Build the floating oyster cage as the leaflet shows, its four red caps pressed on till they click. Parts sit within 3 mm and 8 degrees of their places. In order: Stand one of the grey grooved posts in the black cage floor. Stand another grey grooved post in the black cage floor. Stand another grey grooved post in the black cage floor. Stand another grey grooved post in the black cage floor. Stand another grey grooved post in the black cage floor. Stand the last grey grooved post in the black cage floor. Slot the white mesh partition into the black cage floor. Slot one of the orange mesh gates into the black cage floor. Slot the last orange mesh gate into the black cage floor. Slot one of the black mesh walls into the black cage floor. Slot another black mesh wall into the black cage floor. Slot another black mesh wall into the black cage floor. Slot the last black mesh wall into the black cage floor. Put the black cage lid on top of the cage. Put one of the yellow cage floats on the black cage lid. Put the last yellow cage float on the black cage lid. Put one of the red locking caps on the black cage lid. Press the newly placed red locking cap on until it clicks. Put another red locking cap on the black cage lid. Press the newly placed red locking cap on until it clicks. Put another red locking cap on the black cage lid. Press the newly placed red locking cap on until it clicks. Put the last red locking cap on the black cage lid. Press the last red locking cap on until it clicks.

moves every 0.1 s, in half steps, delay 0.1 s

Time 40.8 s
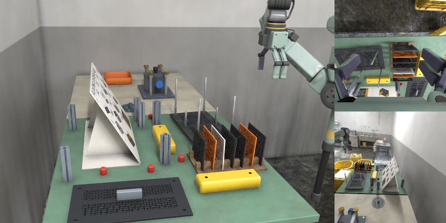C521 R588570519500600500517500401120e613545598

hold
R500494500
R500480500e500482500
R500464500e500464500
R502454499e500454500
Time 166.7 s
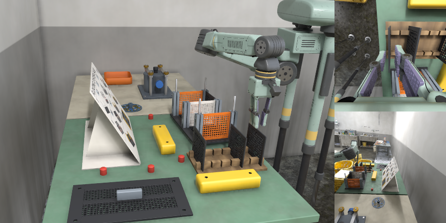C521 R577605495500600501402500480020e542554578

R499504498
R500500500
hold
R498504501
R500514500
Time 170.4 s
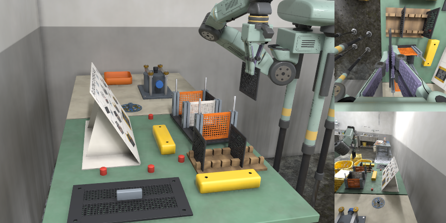C521 R569563519500600499403499477003e546541601

R464482604502496499500e507512594
R463494607502496499500e520508607
R468514590502496499500e529502604
R477534564e532498586
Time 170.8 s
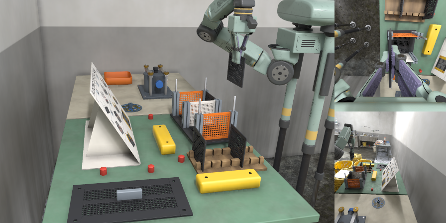C521 R562560541500600499403500474003e550543622

R488540535502498499500e519504553
R496532514
R499520503
hold
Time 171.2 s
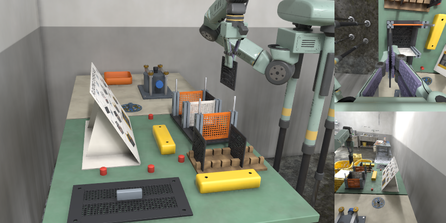C521 R560567548500600500404500473003e552544630

R500502500
hold
hold
R500512500
R499528498
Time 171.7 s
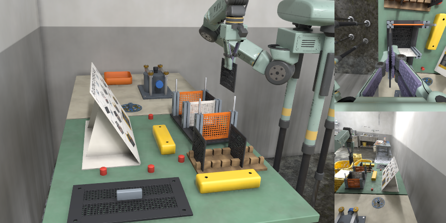C521 R560568548500600500404500473003e552545630

R499548498
R500560500
R501560502
R500552500
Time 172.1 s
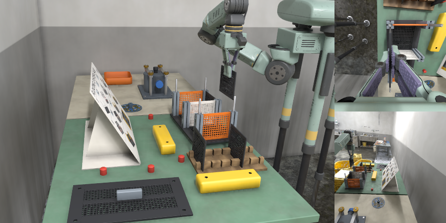C521 R560579548500600500404500473003e550550632

R500536500
R500522500
R500512500
R500510500
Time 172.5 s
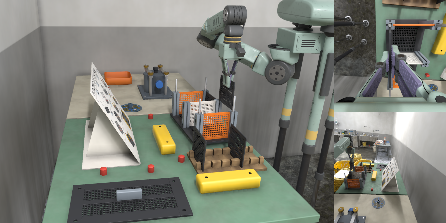C521 R560586548500600500404500473003e550553633

hold
hold
hold
R500514500
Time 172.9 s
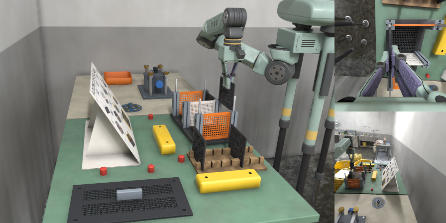C521 R560587548500600500404500473003e550553633

R499530498
R499548498e508496512
R500560500e512494517
R501566502501500502500e504506513
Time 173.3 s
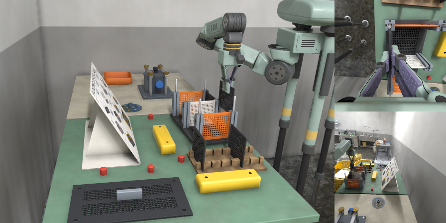C521 R560594547500600500404500473003e550554635

R500568500
R500566500
R500558500
R500542500
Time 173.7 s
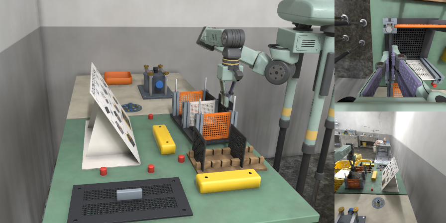C521 R560608547500600500404500473003e549559636

R500524500
R500510500
hold
hold
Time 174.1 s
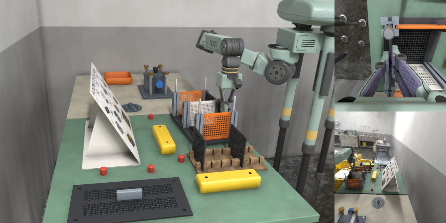C521 R560613547500600500404500473003e549560637

R500500500500500500514
hold
hold
hold
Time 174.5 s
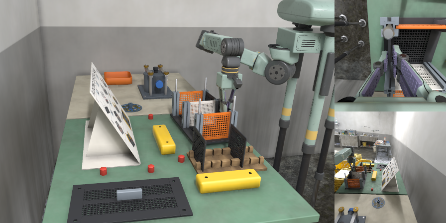C521 R560613547500600500404500473017e549560637

hold
hold
R500494500
R500482500
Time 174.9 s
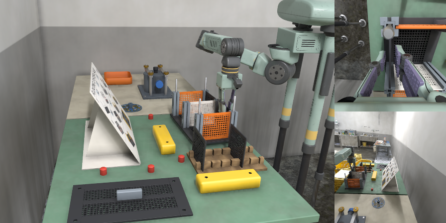C521 R560613547500600500404500473020e549560637

R500460500
R500436500
R500416500
R500408500
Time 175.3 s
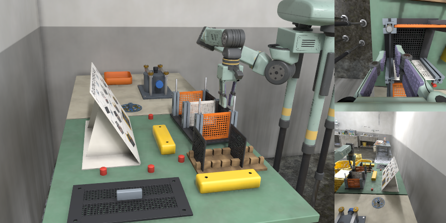C521 R560600547500600500404500473020e551554636

R501418489
R502436472
R502462447502502499500
R501480420
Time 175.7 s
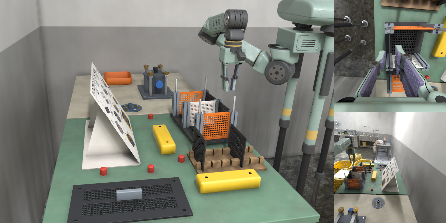C521 R560587542500600500404500474020e551546629

R502492401500504500500
R502500396e479484397
R502514401498504501500e469520397
R502534403498504501500e470530400
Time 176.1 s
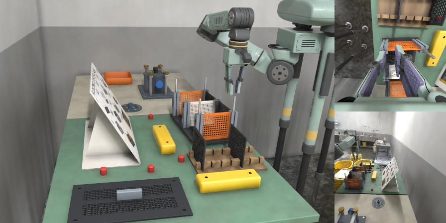C521 R560586521500600501403500476020e545544608

R501550407e482524411
R501554411498504501500e490518417
R502556415
R501556418498504501500
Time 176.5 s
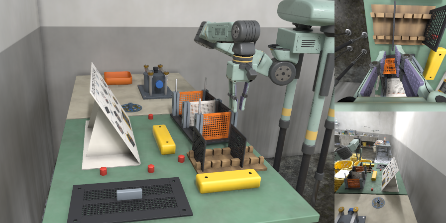C521 R560597502500600501402501479020e542548589

R501550430
R500538456
R500524479
hold
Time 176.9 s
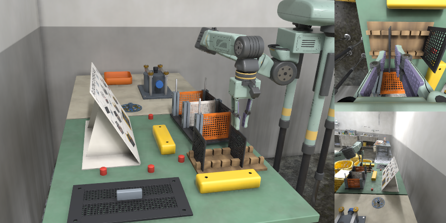C521 R561605492500600501402500480020e542552579

hold
hold
R501512502
R501522502498500501500
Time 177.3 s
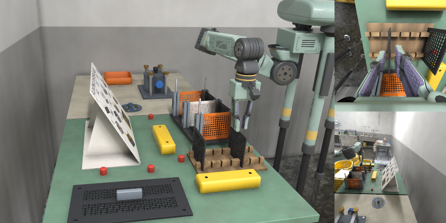C521 R561606492500600500402500480020e542552580

R500536500
R500542500
R500538500
R498526501
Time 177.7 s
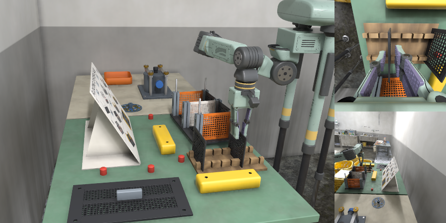C521 R561614492500600500402500480020e541556580

R500514500
hold
R500500500
R500500500500500500480
hold
